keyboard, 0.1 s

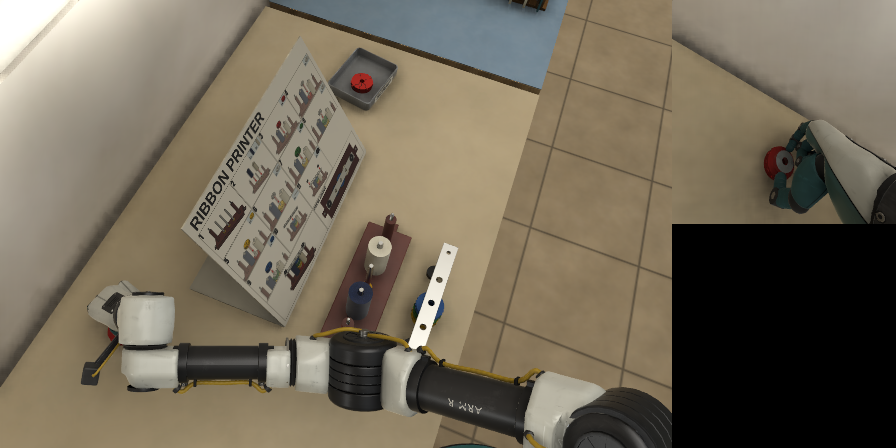R -326 964 310, 0 100 0, -83 0 56, 20, tips 17 24 107, 17 72 107, 6 45 64, -10 42 57, -22 41 52. Base. Camera 977, 4 88 48, 100 -5 0

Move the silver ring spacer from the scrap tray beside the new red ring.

> d1 r9 w1 z3 thumb 0 -2 -1 index 1 -1 0 middle 0 -1 3 ring 0 0 2 little 0 0 2
